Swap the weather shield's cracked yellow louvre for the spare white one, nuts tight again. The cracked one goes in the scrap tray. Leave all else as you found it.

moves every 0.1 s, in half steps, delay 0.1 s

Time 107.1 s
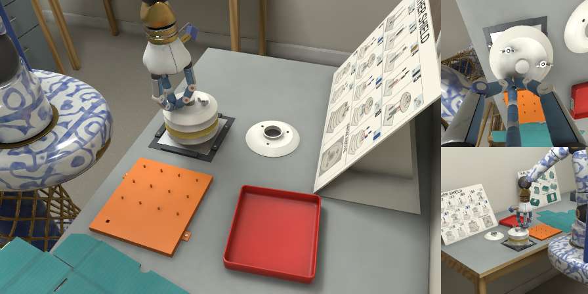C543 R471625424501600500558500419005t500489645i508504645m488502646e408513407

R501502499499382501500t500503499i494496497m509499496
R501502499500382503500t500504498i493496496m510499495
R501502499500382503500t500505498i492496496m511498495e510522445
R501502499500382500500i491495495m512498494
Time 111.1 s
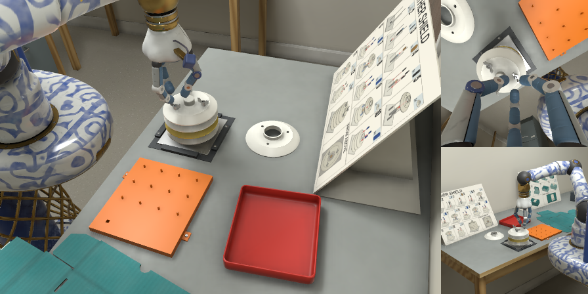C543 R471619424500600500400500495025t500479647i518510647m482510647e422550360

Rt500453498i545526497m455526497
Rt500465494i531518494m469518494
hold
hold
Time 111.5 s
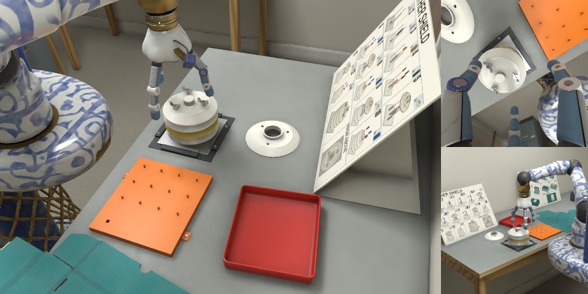C543 R471619424500600500400500495135t500425649i565538649m435538649e422550360

hold
R501498501500510500500t500504499i499499499m501499499
R503498503500522500500t500510500i493496500m507496500
R504500504500544500500t500512500i490494500m510495500
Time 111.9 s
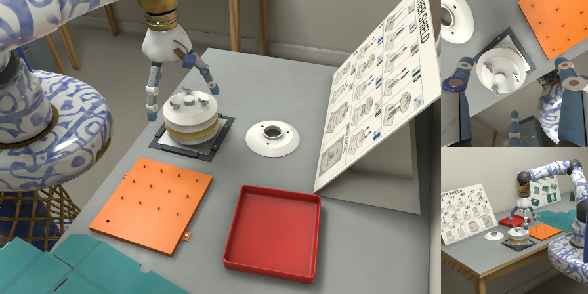C543 R472619424500600500400500498142t500419647i570540647m430540647e422549360

R508500506501564499500t500511500i490495500m509495500
R511500509501584499500t500507499i491495499m509495499e496462527
R514500511500596500500t500505499i491495499m509495499e500458534
R517500514500600500500t500505500i491494500m509494500e501456541
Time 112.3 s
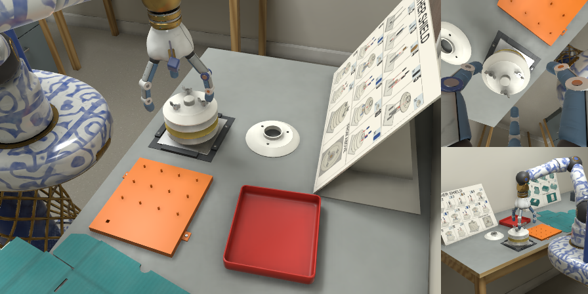C543 R473619426500600500409500541117t500433647i557533647m442534647e421543365

R517498514501600499500t500506500i489494500m510494500e497456542
R513498510501590499500t500508500i489494500m511494500e494462540
R508498506500576500500t500508500i490494500m510494500e494468534
R507498504500554500500t500508500i490494495m510494496e496478524
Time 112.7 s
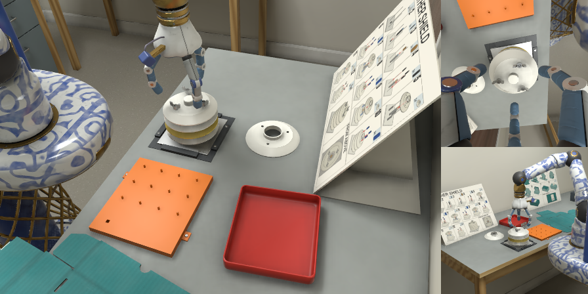C543 R477619428500600500459500591094t500440646i545526647m454526647e421534373

R504500504501532499500t500508500i490494491m510494492e497488514
R501500501500514500500t500508500i489494488m511494488
R500500500500504500500t500510498i490494491m511494490
R500506500t500512493i490494495m510494494
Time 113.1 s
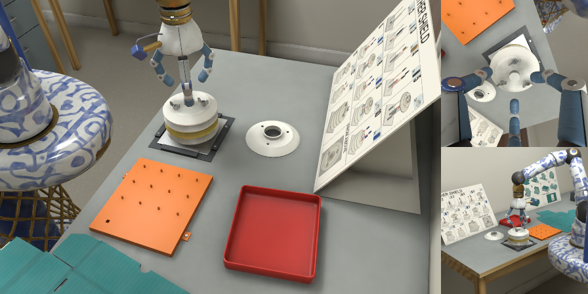C543 R478619429500600500486500599065t500451646i531518638m468518639e420531377

R500512500t500512490i492496498m508495498
R500510500t500512489i497498499m503498499
R500508500t500510493i498499500m503499500
Rt500508497i499499500
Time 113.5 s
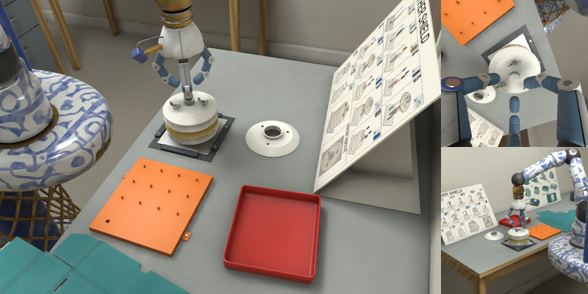C543 R478621429500600500486500599040t500467636i522513633m478512633e421531377

Rt500506499m501499500
Rt500495503i497499499m502498499
Rt500499499i492495495m508495495
Rt500503499i500500499m500500499
